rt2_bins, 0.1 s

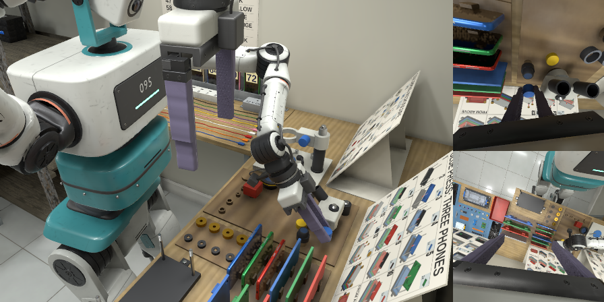R 383 -217 1256, 0 0 -100, 0 100 0, 128. L 561 39 867, 58 0 -82, -8 100 -6, 28. Base. Camera 551 -603 1503, -29 78 -55, 94 33 -2

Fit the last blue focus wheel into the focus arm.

0 128 128 128 128 128 128 0 132 133 148 115 130 130 221 128 128 128
